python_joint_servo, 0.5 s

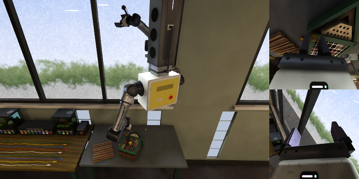R joints 142 -8 -60 60 56 -75 17, 400 175 1212, 90 44 -1, 36 -72 59, 94. L joints -20 33 -33 113 14 -78 -2, 192 228 123, 0 1 -100, -67 -74 0, 28. Torso joints 702. Base. Camera -836 609 1189, 81 -38 -44, -42 -91 0
right.servo_j([2.482, -0.136, -1.054, 1.049, 0.986, -1.302, 0.297])
right.gripper.move(0.094)
left.servo_j([-0.356, 0.572, -0.577, 1.967, 0.241, -1.354, -0.027])
left.gripper.move(0.028)
torso.move(0.702)
base.move(0.000, 0.000, 0.000)

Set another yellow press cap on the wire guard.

left.servo_j([-0.116, 0.485, -0.739, 1.844, 0.267, -1.427, -0.268])
